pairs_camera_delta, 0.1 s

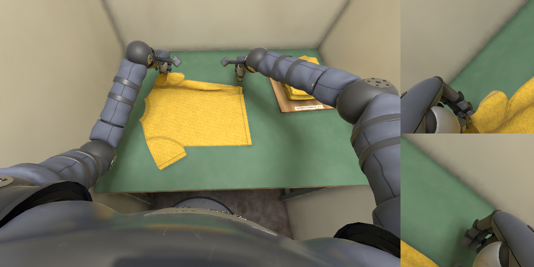R 169 -252 794, 0 40 91, 0 -91 40, 28, tips 15 24 124, 21 67 125, 4 67 125, -13 67 122, -28 70 110. L -136 -245 729, 1 37 93, -20 91 -36, 0, tips 11 -51 120, 21 -55 126, 4 -58 126, -12 -50 122, -28 -52 109. Base. Head 8 63. Camera 1415, 0 -45 -89

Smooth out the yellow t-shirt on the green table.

R: position x=+0 y=+1 z=+0 rotation rx=-0.2 ry=+0.0 rz=+0.0 grip=-6 thumb thumb_x=+0 thumb_y=+7 thumb_z=-1 index index_x=+0 index_y=-3 index_z=-1 middle middle_x=+0 middle_y=-3 middle_z=+0 ring ring_x=+0 ring_y=+0 ring_z=+0 little little_x=+0 little_y=-2 little_z=+0 | L: position x=+0 y=+0 z=+0 thumb thumb_x=+8 thumb_y=-22 thumb_z=-13 index index_x=-2 index_y=+20 index_z=-9 middle middle_x=+1 middle_y=+12 middle_z=-5 ring ring_x=+0 ring_y=+0 ring_z=+0 little little_x=+0 little_y=+0 little_z=+0 | base forward=+0 left=+0 turn_left=+0.0
